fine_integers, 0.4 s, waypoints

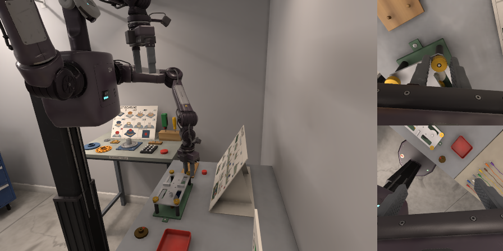R 334 -137 605, 0 0 -100, 59 -81 0, 110. L 433 110 82, -1 0 -100, 77 -64 -1, 32. Base. Camera 520 -808 622, -8 95 -30, 100 7 -5
33356,-13748,60547,29843,9776,3,11000,43323,11012,8213,-28443,-13251,106,3205,0,0,0

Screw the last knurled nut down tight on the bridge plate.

33362,-13733,60550,29841,9775,0,11000,43304,11047,8156,-21042,-23302,17,3205,-7,-12,4
